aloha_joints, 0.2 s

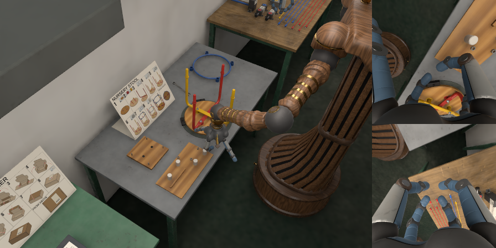R joints 83 87 -83 117 90 -98 98, 539 -486 389, 0 0 -100, 43 -90 0, 40, tips 0 -30 179, 30 0 179, 0 30 179, -29 0 178. L joints 90 91 -128 112 75 -55 -76, 431 570 87, 0 -1 -100, 22 98 -1, 23, tips 0 21 163, 146 0 158, 0 -21 163, -146 0 157. Torso joints 377. Base. Camera -42 1617 1579, 35 -55 -75, -84 -54 1
[1.567, 1.582, -2.226, 1.957, 1.311, -0.964, -1.323, 0.12, 0.000, 0.021, 0.163, 0.146, 0.000, 0.158, 0.000, -0.021, 0.163, -0.146, 0.000, 0.157, 1.451, 1.511, -1.441, 2.046, 1.578, -1.712, 1.717, 0.20, 0.000, -0.030, 0.179, 0.030, 0.000, 0.179, 0.000, 0.030, 0.179, -0.029, 0.000, 0.178, 0.377, 0.000, 0.000, 0.000]

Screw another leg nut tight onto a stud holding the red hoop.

[1.551, 1.554, -2.204, 1.917, 1.310, -0.991, -1.181, 0.12, 0.000, 0.021, 0.163, 0.145, 0.000, 0.159, 0.000, -0.021, 0.163, -0.145, 0.000, 0.158, 1.451, 1.511, -1.441, 2.046, 1.578, -1.712, 1.717, 0.20, 0.000, -0.030, 0.179, 0.030, 0.000, 0.179, 0.000, 0.030, 0.178, -0.029, 0.000, 0.178, 0.377, 0.000, 0.000, 0.000]
